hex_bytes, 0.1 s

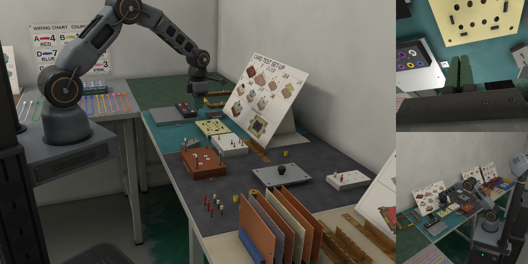R -2 452 1304, 0 100 -1, 29 0 -96, 2. Base. Camera 557, 0 40 92, 100 1 0

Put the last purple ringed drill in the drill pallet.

7D86D77FE800800800FFF800800800
